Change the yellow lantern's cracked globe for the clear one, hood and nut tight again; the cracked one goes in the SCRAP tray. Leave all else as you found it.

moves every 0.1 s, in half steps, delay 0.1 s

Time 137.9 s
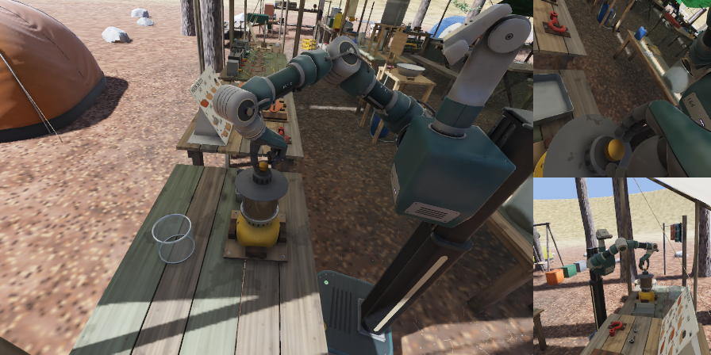C539 R506596386499600500586501552036t515521624i523572626m506572625r490540566l478539560e548535417

R502500499500612500500e476560581
R503500500498612501500e486556601
R504500499498612501500
R504498499498612501500
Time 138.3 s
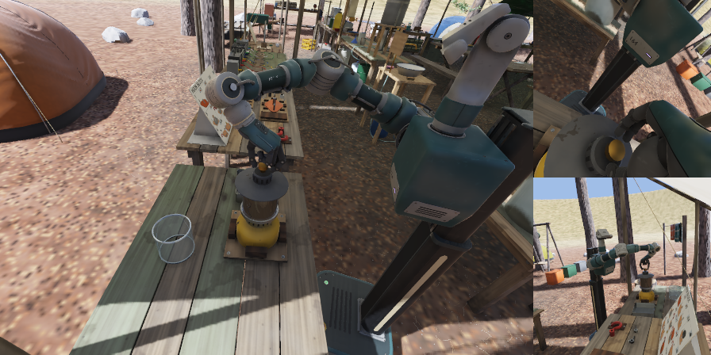C539 R506596386500600501596500472036t515521624i523572626m506572625r490540566l478539560e545545432

R503496497498614501500
R500498497498614501500
R500500497498608501500
R500498497498588501500
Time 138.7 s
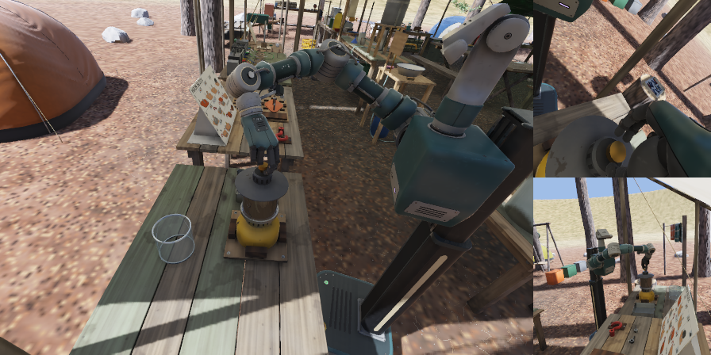C539 R506596386501600501543500410036t515521624i523572626m506572625r490540566l478539560e553541452

R503498497500564503500
R502500496500534503500
R502500496498512501500
hold
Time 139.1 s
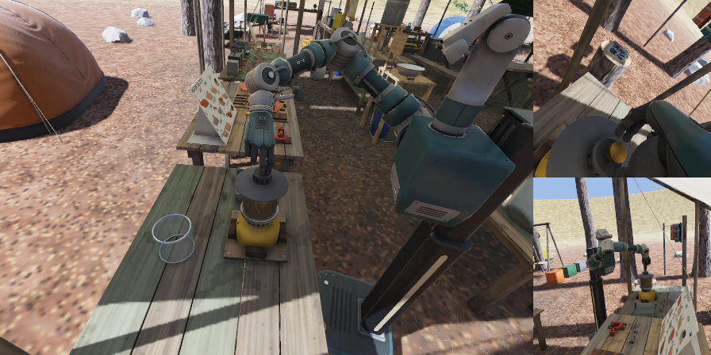C539 R506596385501600500504500400036t515521624i523572626m506572625r490540566l478539560e561534460

hold
hold
hold
Rt500504500i500495500m500495500
hold
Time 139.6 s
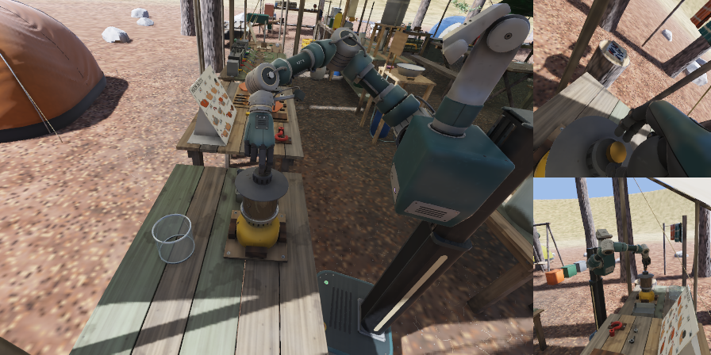C539 R506596385500600499504499400036t515521624i523572626m506572625r490540566l478539560e561534460

Rt500504500i500495500m500495500
Rt500499500i500494500m500495500
Ri500495500m500495500
Ri500494500m500495500
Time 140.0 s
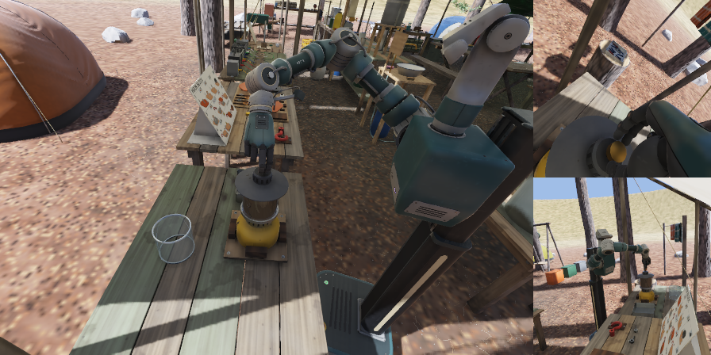C539 R505596386500600499504499400027t515523624i523565626m506565625r490540566l478539560e561534460

Ri500494500m500495500
Ri500494500m500495500
Rt500504500i500498499m500499499
Rt501511498i499495498m500496498r500501498l501501498
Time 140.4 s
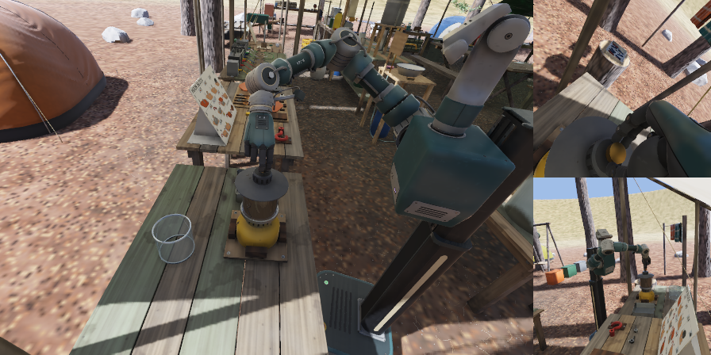C539 R506596385500600499504499400024t515522624i524560626m506561626r490540566l478539560e561534460

Rt502518496i499493496m499494496r500500497
Rt502518495i498491496m499492496l501501497
R503500497501488502500t501518495i498489496m499490496r500500497
R503498497501466502500i498489497r500500497l500500498
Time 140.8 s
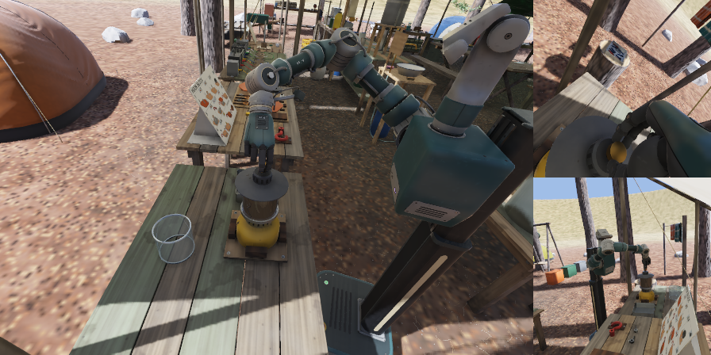C539 R506596386500600500505500400021t515525624i524561625m506561625r490540563l479540557e561534460

R502498496500436500500t501517496l500500498
R503500497502406499500r500500497l500500498
R503500497502388499500
R503500497500382500500r500500497l500501498
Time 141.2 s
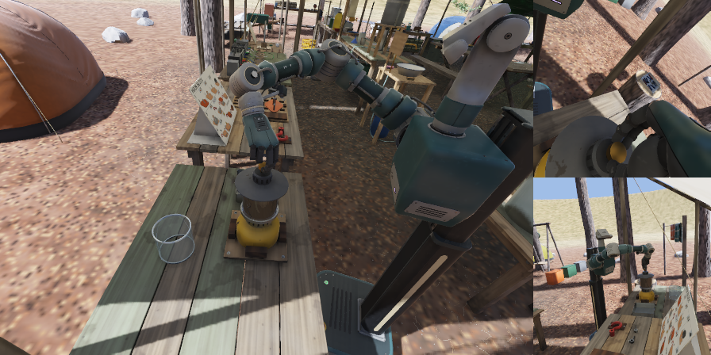C539 R506596386500600500556500417020t515525624i524560626m505560625r491540560l479540555e554541454

R503500497500384500500
R503500497502386499500
R502500496502390499500t499518495r499501498l500501498e489482401
R502500496502398499500e512440397
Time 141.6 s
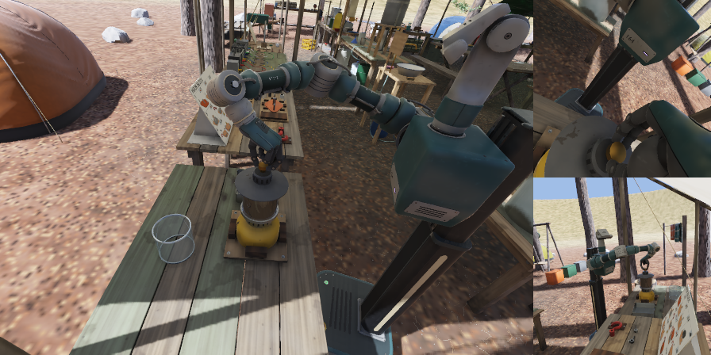C539 R506596386500600499599500488020t516525624i524560626m505560625r491540558l479541553e544548435

R503500495503404500500e526432407
R502500496501400502500m500492497r500502499l500500499e524452434
R502500499500390500500e514474476
R502500499502382499500e503494513
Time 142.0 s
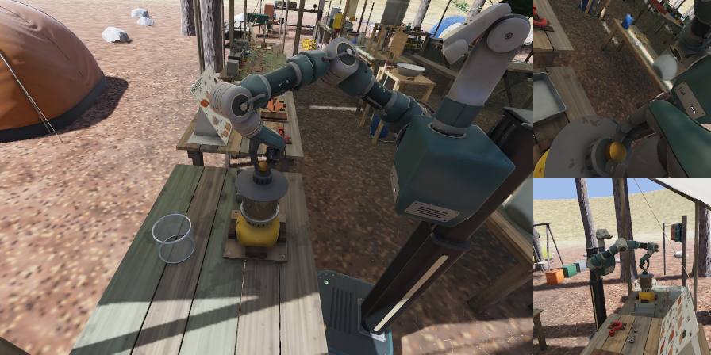C539 R506596387500600499582500558020t516525624i524560626m506560625r490542556l478542551e548536418

R500500497501380502500e494510541
R502500496498382501500e492518560
R502498496498382501500e497518569
R501498494500380503500e517482563
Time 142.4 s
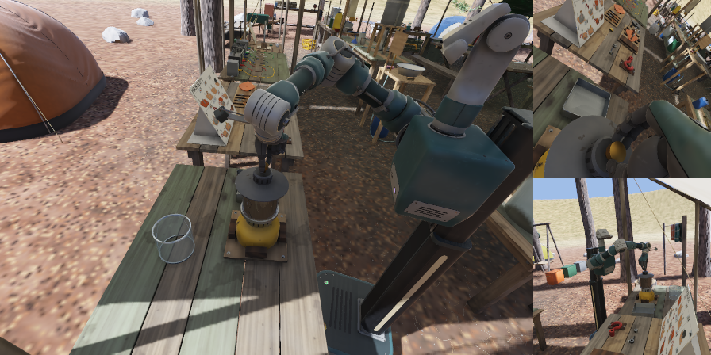C539 R506596387501600500508500600020t516525624i524561626m506560625r490543556l478542551e548536426

R501498494500380503500t498518495e536456564
R502498493501380502500
R502498493500380500500
R502498496500380500500e525530611
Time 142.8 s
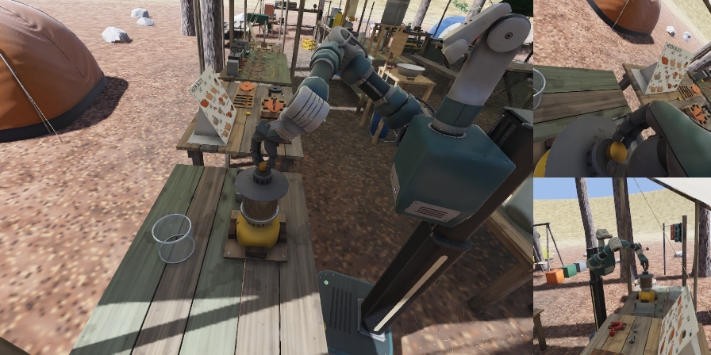C539 R505596387500600501429500570020t514526624i524561626m506561626r490543556l478542551e553531440

R502496496498380501500
R505496496498384501500
R505496496498388501500
R503496497498404501500
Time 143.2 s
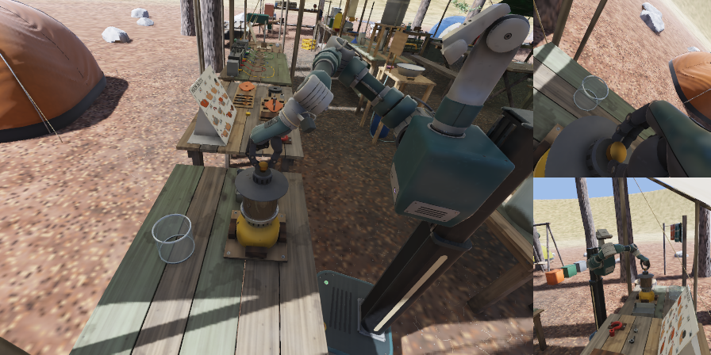C539 R505596386501600501400501492020t514526624i524560626m506561626r490543556l478542551e559539462

R503496497498424501500
R502496496498452501500
R500496497
hold
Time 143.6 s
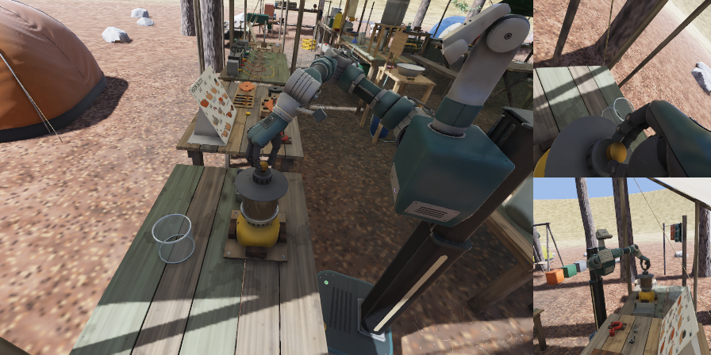C539 R505596386500600500415500448020t514525624i524560626m506561626r490543556l478542551e562549472

R502496499500498500500
hold
hold
R502496499498502501500t500517496
R502496499498504501500t500508498i499495498m500496498
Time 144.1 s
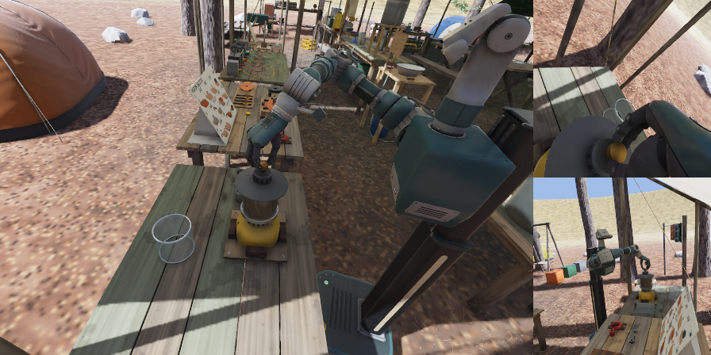C539 R505596386500600500416500446020t514525624i524560626m506561626r490543556l478542551e562549472

R502496499500508500500t500500499i500501500m500501500
R502496499500516500500t500499500
R502496499500526500500t500498500i500501500m500501500e501476489
R502498499500546500500t500498500i500502500m500502500
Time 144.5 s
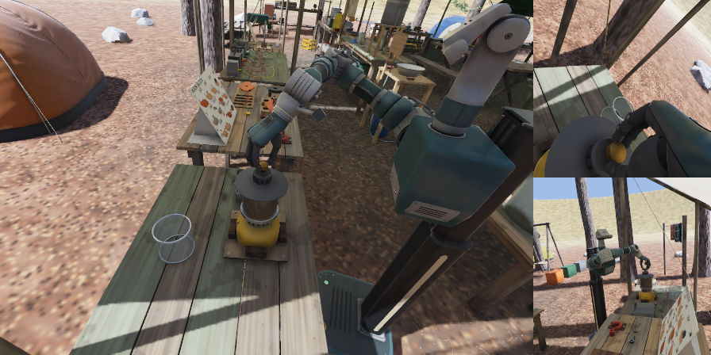C539 R505596386500600500412500452024t514524624i524562626m506563626r490543556l478542551e562548472

R503500497500568500500t500497500i500503500m500503500
R505500496500588500500t500495500i500511499m500510500r500498503l500499501
R505500496500604500500t501497500i499510499r500498506l501498505
R502500496500612500500t501500500i499506499r500499505l500499504
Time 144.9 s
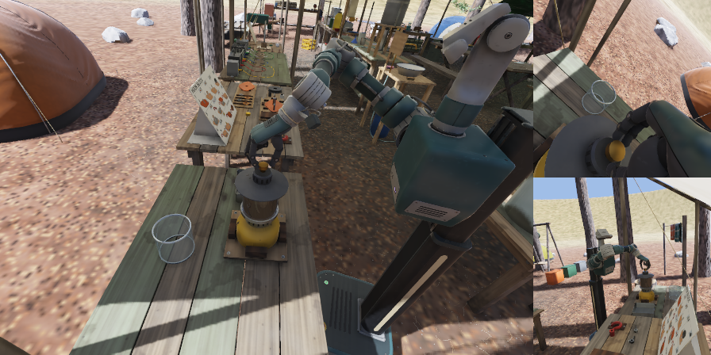C539 R505596387501600500400501497031t514521624i524567626m506566626r490542556l478541551e560540464

R502500496500612500500i500501500r500500503l500499503e471466397
R503500497501612502500r500500502l501498503
R504500499503612500500r500500502l501498503e479484401
R506500498500614500500r500500502e467522418
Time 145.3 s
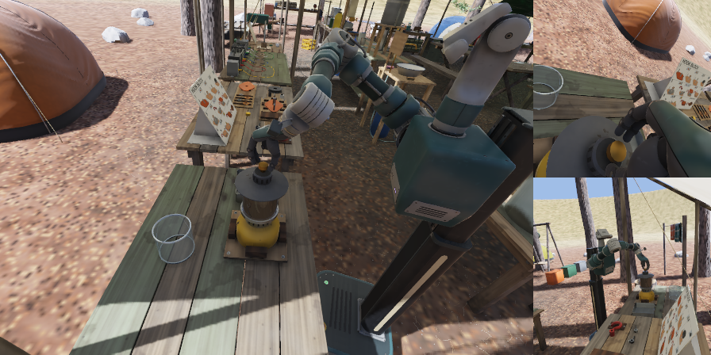C539 R505596387500600499431500572037t515521624i524573625m506573626r490541562l478539556e554533443

R505500496499614498500r500500502e461548436
R504504499500612497500r500500502l500501501e477526436
R504504499502610499500r500500502e499492432
R507500497501610502500l500501501e507482435
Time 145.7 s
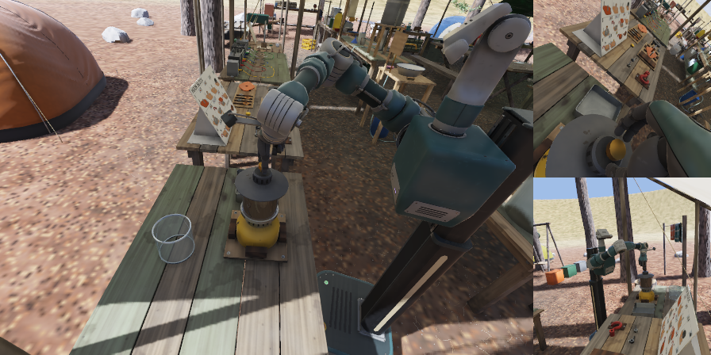C539 R506596387501600500507500600037t515521624i524573625m506573626r490541564l479538558e548537428

R505498496500612500500e505492449
R503498497498612501500e496504470
R502500499498612501500
R503500497498612501500e478542546
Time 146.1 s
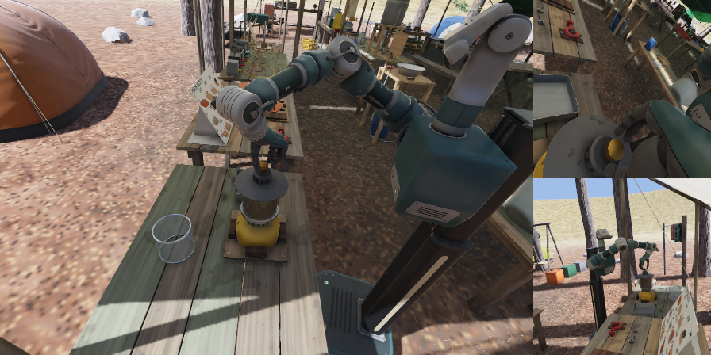C539 R506596386500600500579500562037t515521624i524573625m506573626r490541566l478539559e548535417

R502500499498612501500e476558581
R501500502499612498500e482560599
R503498500499612498500
R504498499498612501500e519508603
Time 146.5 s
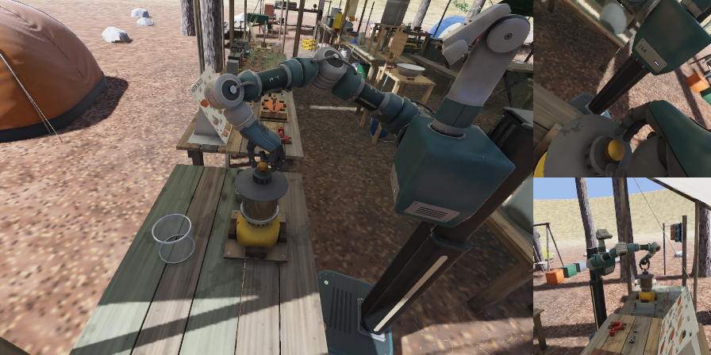C539 R506596386500600500599500483037t515521624i524573625m506573626r490541566l478539559e545544431

R503498497500612503500
R502498499500612503500
R500498497500608503500
R502498496497588503500
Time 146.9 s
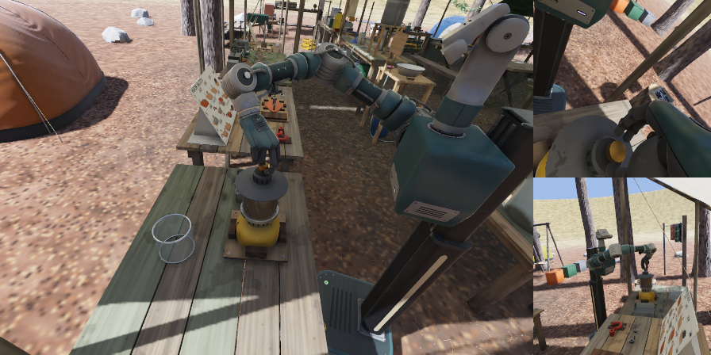C539 R506596386500600501554501416037t515521624i524573625m506573626r490541566l478539559e552542452

R502498496497564503500
R502500496498534501500
hold
hold
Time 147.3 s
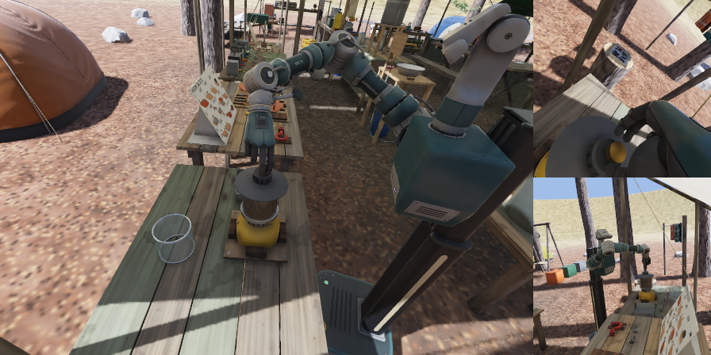C539 R506596385501600500507500400037t515521624i524573625m506573626r490541566l478539559e560535460

R502500499501500502500
hold
hold
Rt500502500i500497500m501496499
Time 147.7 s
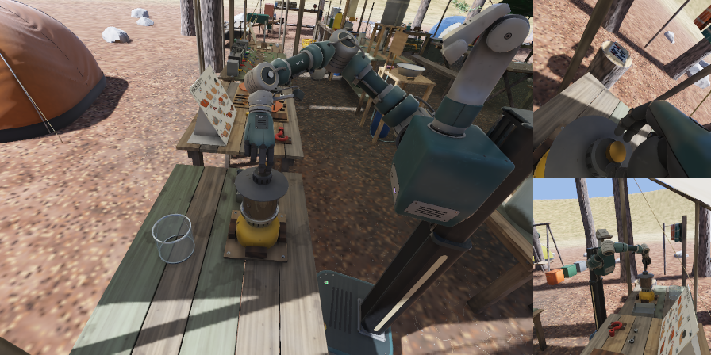C539 R505596386500600500506500400037t515521624i524573625m506573626r490541566l478539559e561535461

Rt500504500i500495500m501494499
hold
Rt500503500i500495500m500495500
Rt500498500i500495500m500496500
